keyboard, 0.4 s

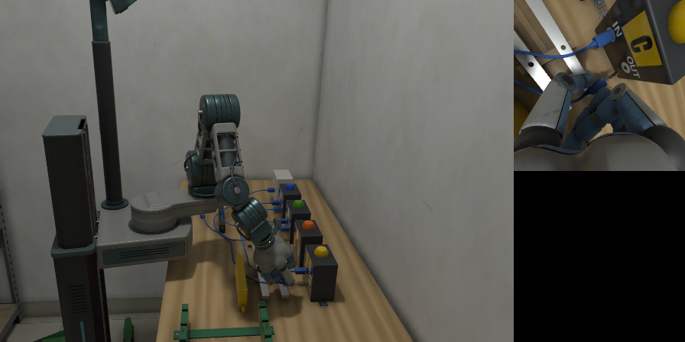R 112 706 1034, 43 88 21, 42 1 -91, 9, tips 0 -24 162, -23 0 98, 0 4 153, 11 0 137. Base. Camera 770, 1 34 94, 100 -4 0

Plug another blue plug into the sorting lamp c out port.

> d10 x9
